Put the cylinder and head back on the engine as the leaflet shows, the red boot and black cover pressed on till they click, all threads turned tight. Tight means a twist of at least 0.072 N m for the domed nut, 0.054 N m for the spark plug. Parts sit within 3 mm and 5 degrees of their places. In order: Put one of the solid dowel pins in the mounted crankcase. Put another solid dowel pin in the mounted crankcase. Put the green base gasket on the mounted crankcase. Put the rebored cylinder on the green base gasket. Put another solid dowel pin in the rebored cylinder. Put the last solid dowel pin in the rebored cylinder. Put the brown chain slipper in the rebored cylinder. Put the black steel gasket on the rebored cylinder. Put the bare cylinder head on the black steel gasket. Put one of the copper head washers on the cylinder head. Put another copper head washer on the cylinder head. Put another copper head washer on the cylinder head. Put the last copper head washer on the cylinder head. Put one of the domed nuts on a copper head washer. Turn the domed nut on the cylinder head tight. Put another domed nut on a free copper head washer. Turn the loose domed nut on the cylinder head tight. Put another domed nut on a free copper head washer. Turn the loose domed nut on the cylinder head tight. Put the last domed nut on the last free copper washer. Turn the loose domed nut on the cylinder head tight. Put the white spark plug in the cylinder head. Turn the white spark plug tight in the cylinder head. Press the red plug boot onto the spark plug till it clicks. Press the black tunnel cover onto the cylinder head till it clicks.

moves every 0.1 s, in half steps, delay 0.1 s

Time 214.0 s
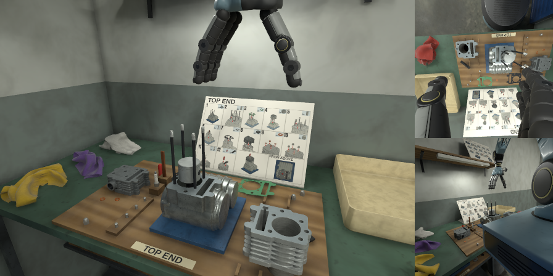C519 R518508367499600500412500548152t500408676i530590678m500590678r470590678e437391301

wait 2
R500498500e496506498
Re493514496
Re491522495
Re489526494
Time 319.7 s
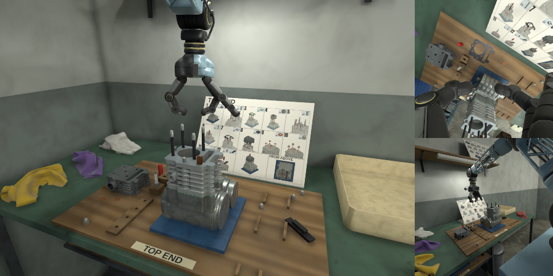C519 R489546427496600500600504494042t500466658i530624657m500531660r470625657e459443323

R496622532502546501500e512544550
R498636517503526499500e520546543
R500642504e526550537
R499638502e527552533
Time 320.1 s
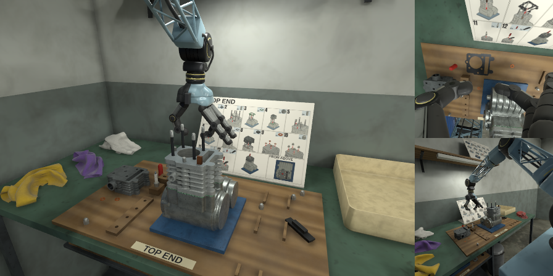C519 R489571433496600501593504465042t500466658i530624657m500531660r470625657e463453333

R501630498e526552532
R501608498e520546529
R498580499e515536522
R498548499
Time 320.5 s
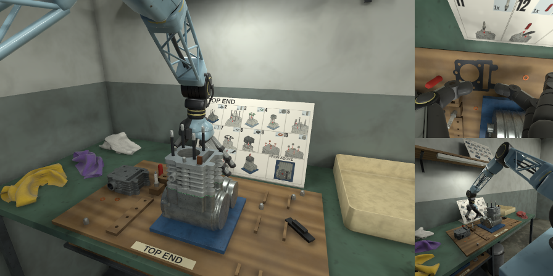C519 R488595433496600501594505465042t500466658i530624657m500531660r470625657e467463339

R501522498
R503504499500500500500
R500498500
hold
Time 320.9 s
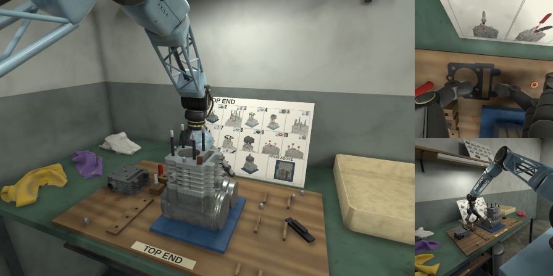C519 R489600433496600502594504465042t500466658i530624657m500531660r470625657e468465340

R500506500
R504516497500502500500
R504524497
R501524498
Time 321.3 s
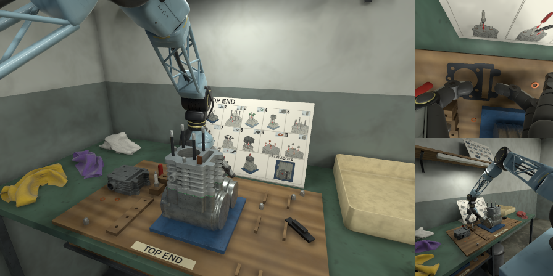C519 R489602433496600501593504464042t500466658i530624657m500531660r470625657e468466341

R500518500
Rr500502498
hold
R500508500t500505500m500498501r500499500
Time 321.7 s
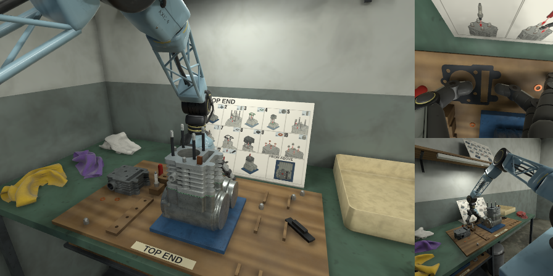C519 R489604433497600501593503464041t500466658i530625657m500531659r470625656e468467342

Rt500506500m500496501
hold
Rt500504500m500496501
Rm500496501r500501499
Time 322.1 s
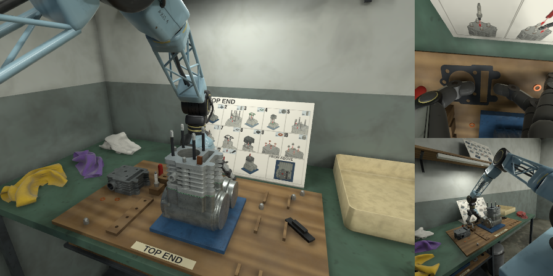C519 R489604433497600501593503464033t500471658i530625657m500528659r470624658e468467342

Rt500502500
Rt500503500m500496501
Rt500503500m500496501
Rt500499500m500501501
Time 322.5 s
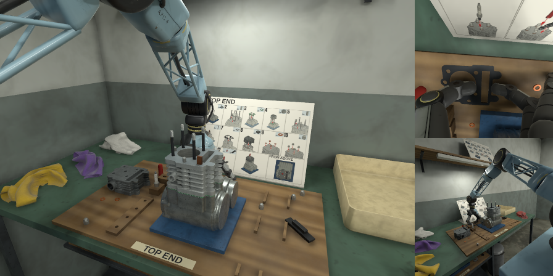C519 R489604433497600501593503464028t500473658i530625657m500524659r470624658e468467342

Rt500505497i500496503m500491496r500499501
Rt500512493i500493506m500481490r500495504
Rt500517491i500493506m500474486r500491507
Ri500492506r500489509
Rt500518491i500492506m500472485r500488510
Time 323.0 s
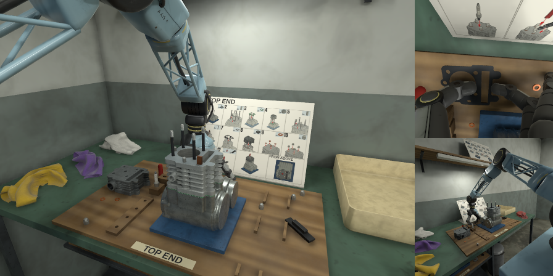C519 R490604433498600501593502464027t500473658i530621660m500524659r470621660e467466342

Rt500518490i500492506r500488509
Ri500492506
hold
R495502502i500492506r500492506
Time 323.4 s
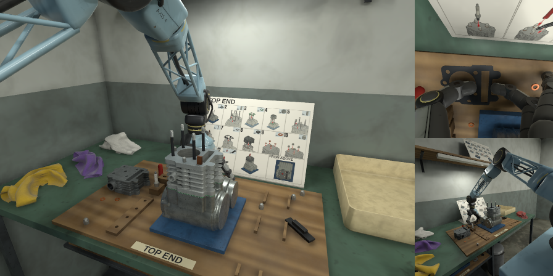C519 R490604433499600500593501464027t500473659i530619661m500524660r470620661e467466343

R495488502
R495466502
R497442501i500492505r500492506
R501414498i500492505r500492505e495460468
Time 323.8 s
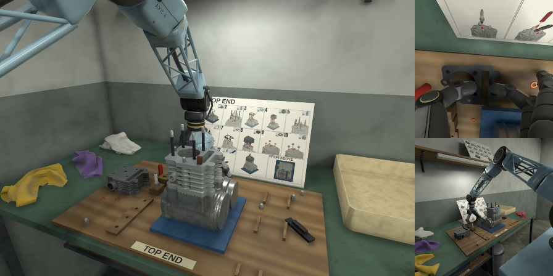C519 R489598433497600501593503464027t500473659i530611667m500523660r470612667e466463340

R501388498i500492505r500492505e486450463
R501370498500500500500i500492505r500494504e478444461
R498362499i500492505r500494503e472446464
R498362495498502499500i500491504r500496502e470446463
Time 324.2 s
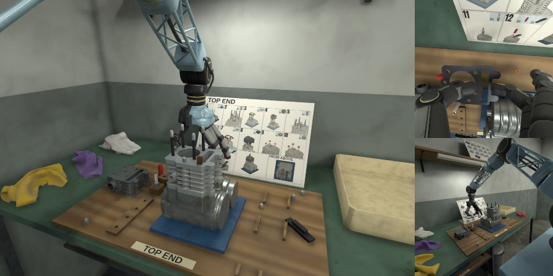C519 R489573433497600502593504464027t500473659i530602673m500523660r470604673e462452332

R501364485e470446459
R505368466i500496502r500497501e471442448
R507378442500500500500e469438435
R514396416r500496502e466434420
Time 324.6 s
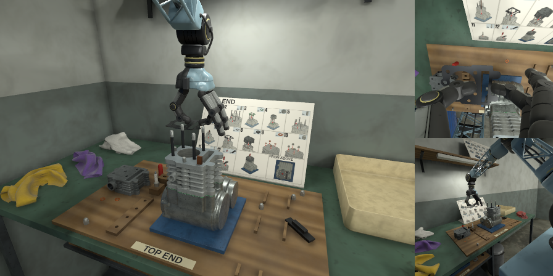C519 R490546426498600502593503463027t500473659i530595676m500523660r470599675e456440321

R516418395498500499500i500499500r500496502e464434412
R519442378498500499500e461436408
R520462367498500499500e458442406
R522472364
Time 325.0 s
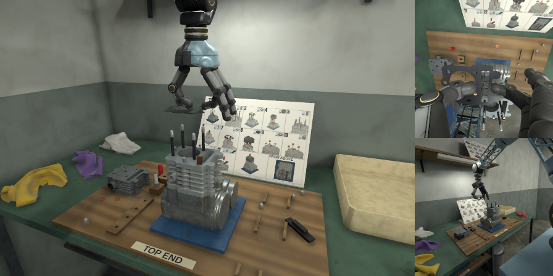C519 R493533403499600502593502463027t500473659i530594676m500523660r470595676e447426302

R522478364498500499500
R520482367
R519488378
R513506409
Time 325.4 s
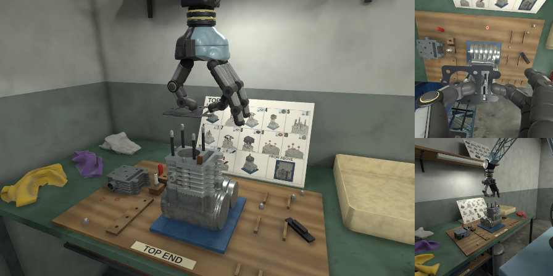C519 R498529376500600503593501463027t500473659i530594676m500523660r470595676e436417287

R509532455
R504538489
R501524503
hold
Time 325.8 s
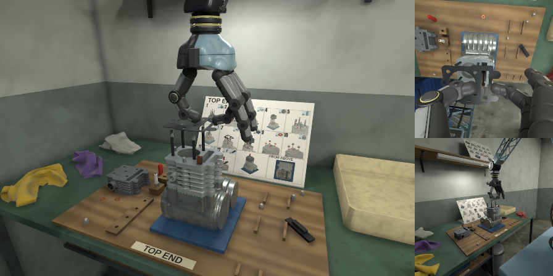C519 R499534371499600502593501463027t500473659i530594676m500523660r470595676e435417286

hold
hold
R499504497499504502500
R499508497498506504500
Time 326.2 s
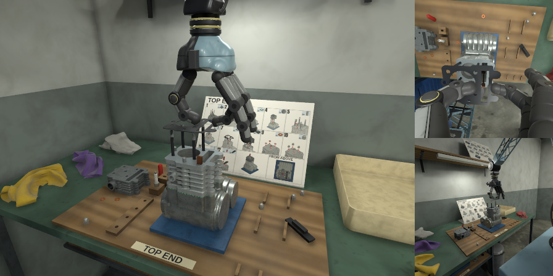C519 R498535371499600502593501462027t500473659i530594676m500523660r470595676e436417286

R498514499500506504500
R500516500e514506499
R500518500500500500500e513504498
R500518500
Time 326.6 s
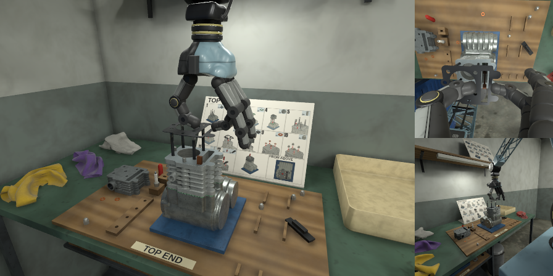C519 R498538370497600501591503460027t500473659i530594676m500523660r470595676e438418286

R499518502
R500518500t500518490m500473484
R500512500
hold
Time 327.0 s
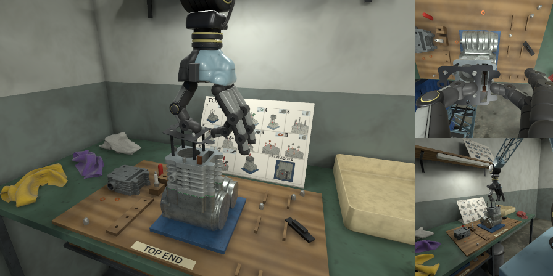C519 R498541370497600501592503460023t500476657i530594676m500523661r470595676e440419287

hold
R502488501
R502472501
R500462500
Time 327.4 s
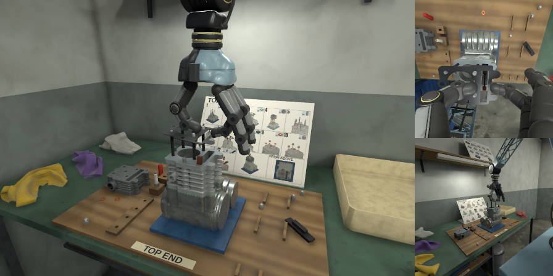C519 R498538371497600501592503460023t500476657i530594676m500522661r470595676e438418286

R500464500
R500480500
R500496500
hold
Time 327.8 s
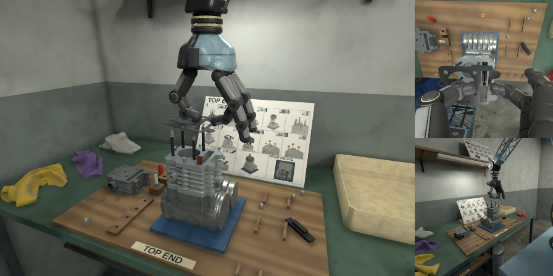C519 R498534371498600501592503460023t500476657i530594676m500522661r470595676e436417286

R500502500
hold
hold
R500504500494498494500
R500508500491498488500
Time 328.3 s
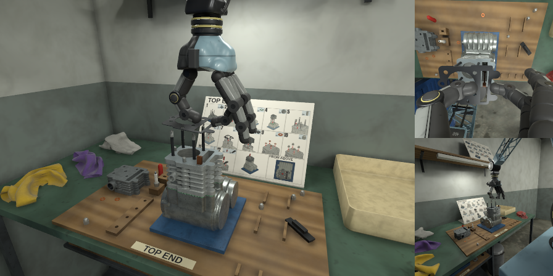C519 R498534370499600500592501460023t500476657i530594676m500522661r470595676e436417286

R497514501492498489500
R498518499
R501520498
R502520501
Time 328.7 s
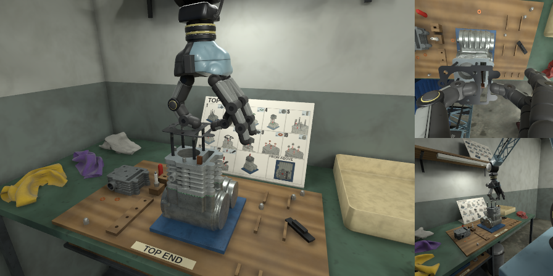C519 R498538370504600497592495461023t500476657i530594676m500522661r470595676e436418288

R499518502
R500518500
R500512500
hold
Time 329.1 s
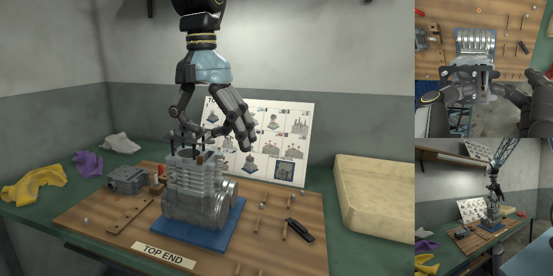C519 R498541371504600497592495461023t500476657i530594676m500522661r470595676e437418289

hold
hold
R500508500
R500518500
R500534500e520510504
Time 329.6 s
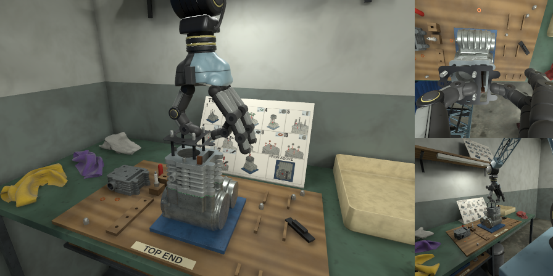C519 R498543370504600497592495461023t500476657i530594676m500522661r470595676e438419289

R500542500
R500538500
R500528500
R500520500
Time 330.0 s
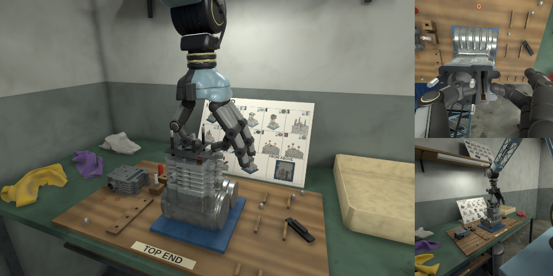C519 R498550371503600496592495461023t500476657i530594676m500522661r470595676e442421291

R500516500
R500510500
hold
R500500500
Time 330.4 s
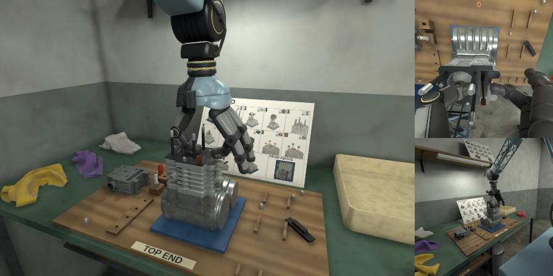C519 R498553370504600496592495461023t500476657i530594676m500522661r470595676e443421291

hold
Rt500517491
Rt500511494i500508496m500480488r500507496
Rt500500498i500517491m500495495r500517491
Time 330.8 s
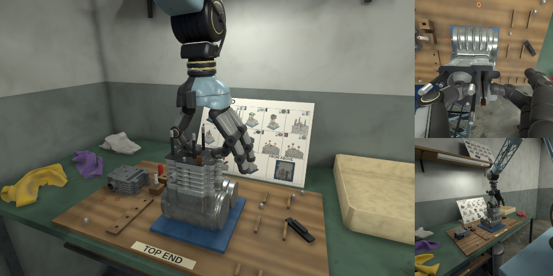C519 R498553371504600497592495461023t500476658i530596675m500522661r470596676e443421291

Rt500492501i500523486m500507499r500528482
Rt500491501m500509500
Rt500491501i500514490m500510501r500513489
Rt500495500i500509493m500505500
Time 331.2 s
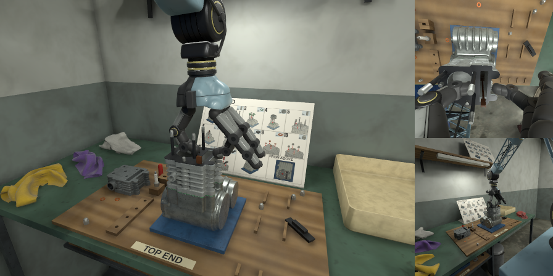C519 R498553371504600497592495461037t500468658i530619662m500529660r470622659e443421291

Rt500499500m500501500
hold
Ri500503497
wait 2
R500494500
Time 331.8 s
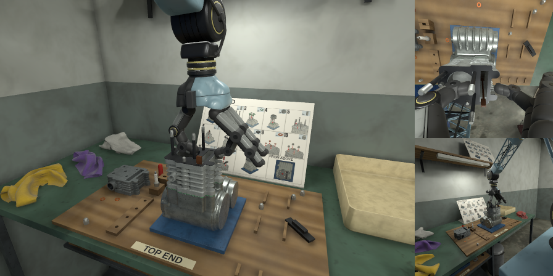C519 R498553371504600497592495461040t500467658i530622659m500530660r470624657e443421291

R500476500
R500454500
R498428499
R498412499
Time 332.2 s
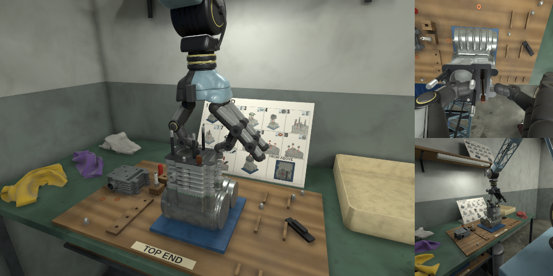C519 R498547371504600497592495461039t500467658i530622659m500530660r470624657e439419289

R498408499
R500418500e475488484
R500436500e484492487
R501456498
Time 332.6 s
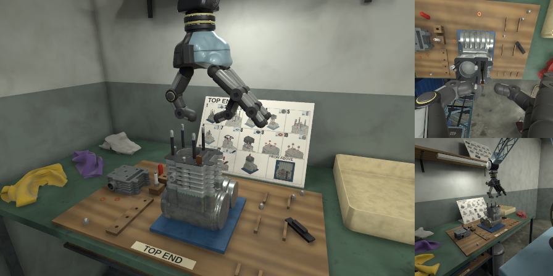C519 R498529371504600497592495461039t500467658i530622659m500530660r470624657e432416286

R500476500
hold
hold
hold
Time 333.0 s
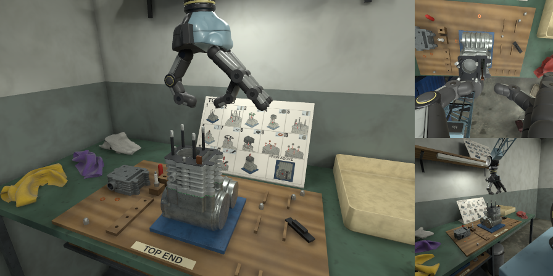C519 R498525371504600497592495461039t500467658i530622659m500530660r470624657e431416285

Ri500503497
Rt500493507i500499501m500507507r500496504
Rt500478517i500490508m500526517r500485512
Rt500456520i500478515m500546519r500474518
Rt500450512i500472517m500550510r500473517
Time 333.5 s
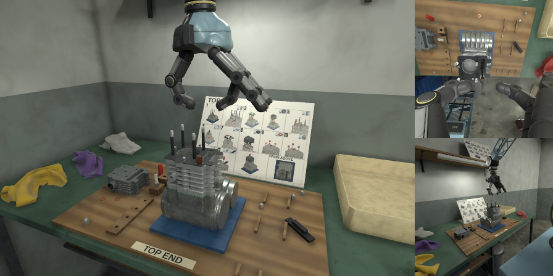C519 R498525371504600497592495461069t500455670i530617664m500547673r470616664e432416285

Rt500465503i500478511r500479511
Rt500479497m500515498
Rt500491497
hold
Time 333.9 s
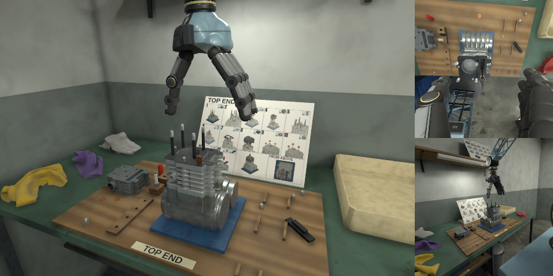C519 R498525371504600497592495461152t500411677i530591678m500590678r470591678e432416285

R500498500500498500500t500499499i500498500m500499500r500498500
R493490505500490500500t500504499i500494500m500495500r500494500
R484486512500480500500t500508500i500492500m500492500r500492500
R468502526500458500500t500510500i500490500m500490500r500490500
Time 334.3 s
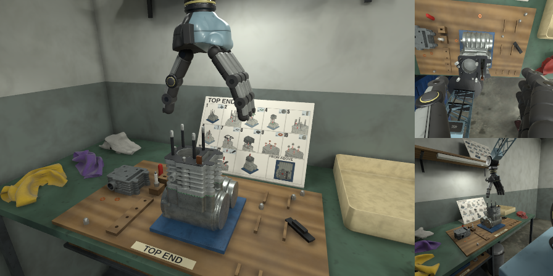C519 R497524371504600497594495465151t500411676i530586678m500586679r470586679e431415285

R453526536500438500500t500510500i500490500m500490500r500490500
R444544545500424500500t500508500i500495500m500497500r500496500
R437546548499418502500i500496500m500497500r500497500
R436546550499416502500t500499499m500497499r500497499e528512511
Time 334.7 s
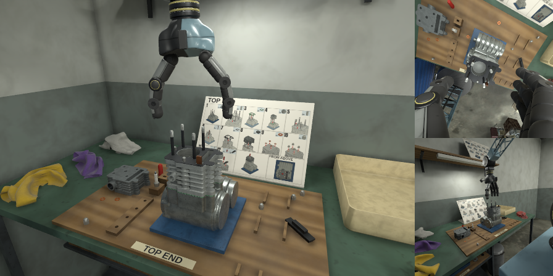C519 R488529379505600499599495510131t500423677i530576678m500577679r470576679e432416287

R439546549501418503500t500500499e533514511
R440546547501418503500t500499500m500501500r500501500e535516515
R436546550502416501500t500507502i500495501m500498501r500498501e537518520
R436546550500416500500t500501500i500499500m500499500r500499500e542522523
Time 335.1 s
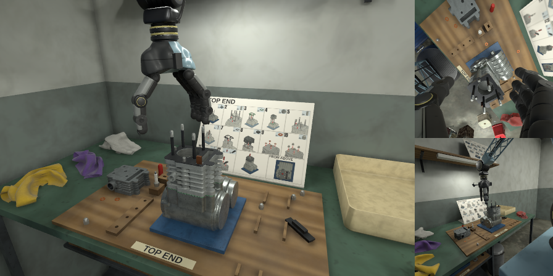C519 R475539389503600500577497564129t500422676i530574678m500575678r470575678e439419291

R439546549499418502500t500503500i500499500m500498500r500498500
R439546549499418502500t500509500i500497500m500496500r500495500
R438546551501418503500t500499500i500501500m500501500r500501500
R436546550499418502500e554540539
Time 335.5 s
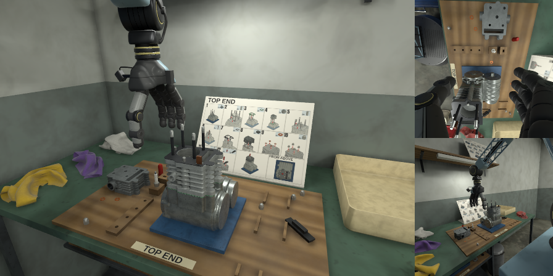C519 R462548399502600501527498596119t500429677i530571679m500571678r470571678e449426298

R439546549500418500500t500495499e556546544
R438546551500416500500t500498499
R437546548500418500500
R436546550500418500500
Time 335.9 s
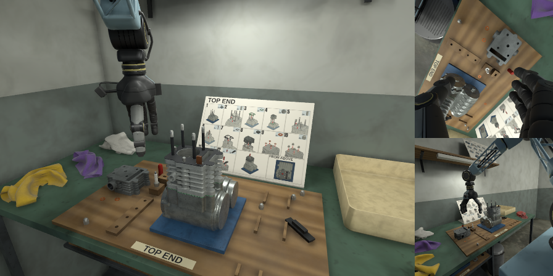C519 R449557409500600501468499595125t500425676i530573679m500573679r470573678e459435308

R439546549500418500500e542560561
R439546549498416499500e540564565
R440550547498420499500e533564566
R451560539500438500500e524558561
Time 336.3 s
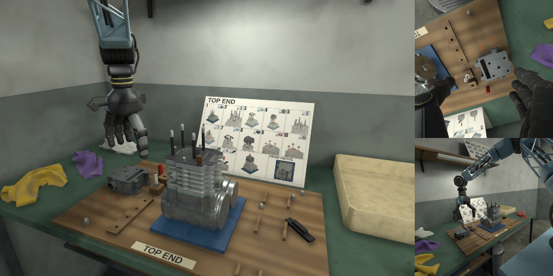C519 R437567419500600500421500561125t500425676i530573679m500573679r470573678e467448321

R468570526500458500500e518552551
R485568510500480500500e513540534
R494556503
R500530500503500499500
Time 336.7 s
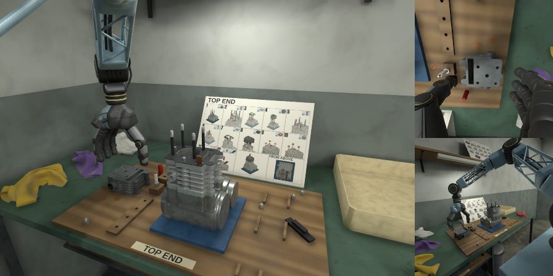C519 R431580424500600499408500538125t500425676i530573679m500573679r470573678e469457330

hold
R501500498
hold
R500502500
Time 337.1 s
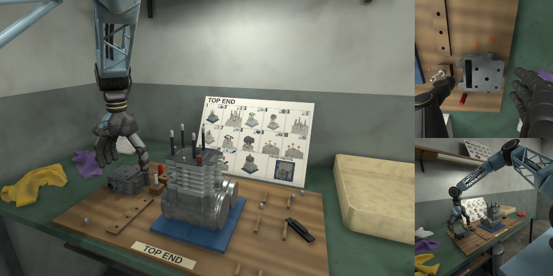C519 R431583423500600500407500538125t500425676i530573679m500573679r470573678e469457330

R500510500499500502500
R498522499
R498534499
R498538499
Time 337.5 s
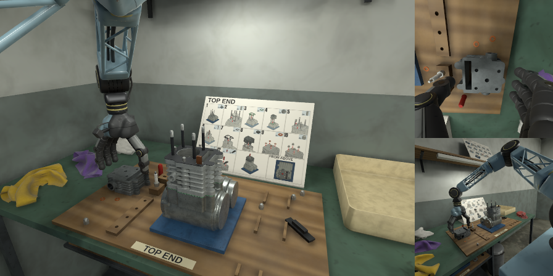C519 R431586423500600500408500538125t500425676i530573679m500573679r470573678e470459332

R500542500
R501540498e508520514
R498524499
R500508500
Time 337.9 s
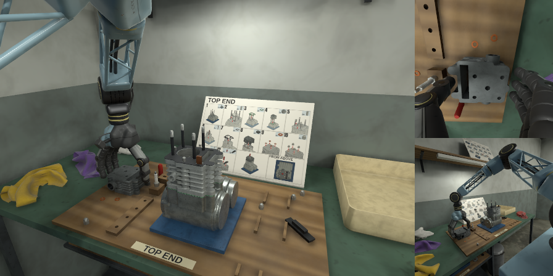C519 R430594423500600499408500538125t500425676i530573679m500573679r470573678e471463335

hold
Rt500503500m500499500r500499500
Rt500506500i500496500m500496500r500496500
Rt500509500i500493500m500493500r500492500
Rt500510500i500490500m500490500r500490500
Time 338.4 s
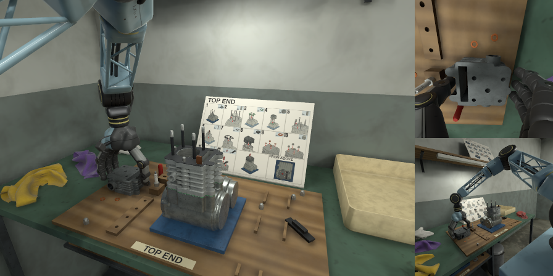C519 R431594423500600500408500538120t500428676i530571679m500571678r470571678e471463335

Rt500508500i500489500m500489500r500489500
Rt500506500i500489500m500489500r500489500
Rt500493500i500489500m500501500r500489500
Rt500500501i500500499m500498500r500499500
